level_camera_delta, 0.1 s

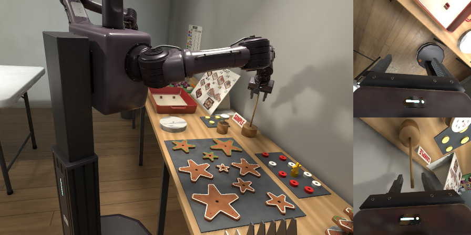R 455 340 1121, 23 82 52, -92 0 40, 50. L -252 300 1361, 0 100 0, 72 0 -69, 110. Base. Camera 555, 4 40 91, 100 -10 0

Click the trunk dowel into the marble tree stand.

R499500499500500500460 L500500500 B500500500
